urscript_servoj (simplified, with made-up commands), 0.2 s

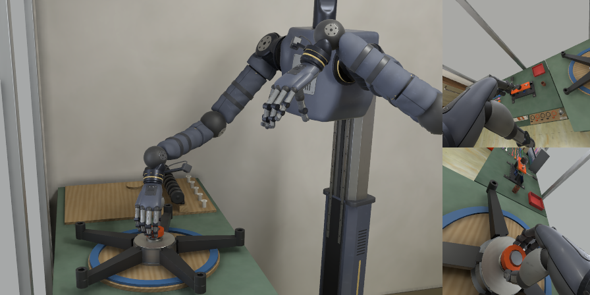R joints 35 16 -41 63 56 -53 -36, 591 -85 102, -2 1 -100, 59 81 -1, 49, tips 15 15 124, 20 77 125, 4 79 125, -12 71 122, -28 74 109. L joints 43 72 -13 130 71 -97 42, 439 329 509, 0 0 -100, -100 0 0, 96, tips 15 12 123, 21 -106 124, 4 -106 125, -13 -107 122, -28 -104 102. Torso joints 901. Base. Camera 1241 1353 796, -50 -82 -27, -86 52 2
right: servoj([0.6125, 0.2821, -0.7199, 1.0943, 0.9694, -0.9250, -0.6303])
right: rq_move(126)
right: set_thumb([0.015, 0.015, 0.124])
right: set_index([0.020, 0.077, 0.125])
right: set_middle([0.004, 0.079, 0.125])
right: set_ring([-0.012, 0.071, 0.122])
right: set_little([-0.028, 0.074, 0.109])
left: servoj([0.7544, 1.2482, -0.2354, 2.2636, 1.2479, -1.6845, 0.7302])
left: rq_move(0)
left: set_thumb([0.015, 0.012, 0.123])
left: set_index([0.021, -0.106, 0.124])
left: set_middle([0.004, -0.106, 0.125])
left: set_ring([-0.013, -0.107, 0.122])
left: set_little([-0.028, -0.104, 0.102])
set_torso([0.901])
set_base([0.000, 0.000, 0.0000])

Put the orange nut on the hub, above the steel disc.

right: servoj([0.4978, 0.2526, -0.6607, 1.2470, 0.5393, -0.8922, -0.0483])
right: rq_move(166)
right: set_thumb([0.018, 0.051, 0.113])
right: set_index([0.019, 0.056, 0.120])
right: set_middle([0.006, 0.065, 0.122])
right: set_ring([-0.012, 0.068, 0.121])
right: set_little([-0.028, 0.073, 0.109])
left: servoj([0.7578, 1.2457, -0.2377, 2.2617, 1.2466, -1.6867, 0.7292])
set_base([0.000, 0.000, -0.0001])
